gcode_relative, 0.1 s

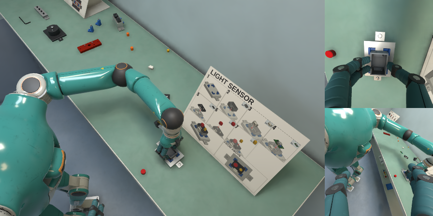R 300 -229 258, -15 85 -51, 85 37 37, 126, tips 0 -75 146, 12 74 147, -12 74 147. L 572 63 40, -1 0 -100, 79 62 -1, 34, tips 0 26 146, 12 -26 146, -12 -26 147. Base. Camera 517 -367 956, 3 57 -82, 100 -5 0

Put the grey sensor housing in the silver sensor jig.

T2 G91 G1 X0.1 Y0.0 Z-0.8 A0.0 B0.0 C0.0 S36.9
T2 M100 (thumb) 0.0 7.7 1.6
T2 M100 (index) 0.0 -5.4 1.0
T2 M100 (middle) 0.0 -6.6 1.2
